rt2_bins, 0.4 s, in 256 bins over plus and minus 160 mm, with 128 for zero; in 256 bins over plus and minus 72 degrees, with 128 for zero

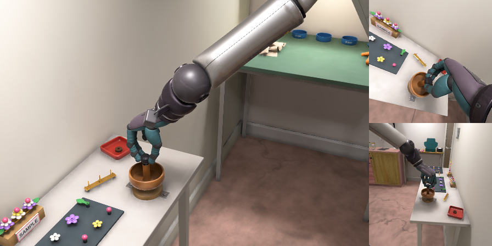R 659 -31 100, 0 1 -100, 89 -46 0, 17, tips 15 30 124, 24 61 125, 6 62 125, -10 43 55, -22 42 51. Camera 507 717 640, 7 -86 -51, -100 -8 0

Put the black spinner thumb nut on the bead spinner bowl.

0 128 128 127 128 128 110 251 128 128 128 128 128 128 128 128 128 128 128 128 128 128 128
